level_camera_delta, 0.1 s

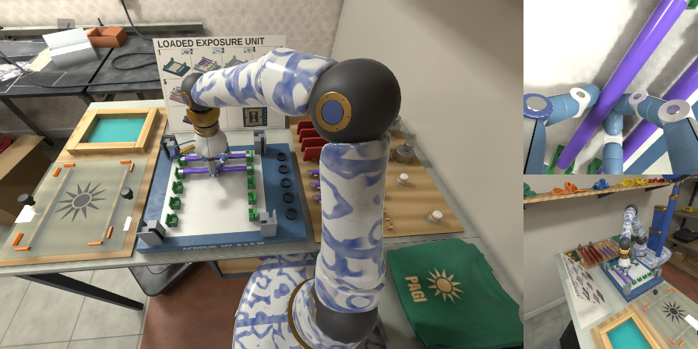R -136 525 418, -3 100 0, -9 0 100, 9, tips 0 -19 146, 5 7 142, -7 7 143. Base. Head -5 53. Camera 580, 0 80 60, 100 0 0

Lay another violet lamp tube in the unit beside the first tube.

R500500500500500500501t500500500i501500500m499500500 B500500500 E499500
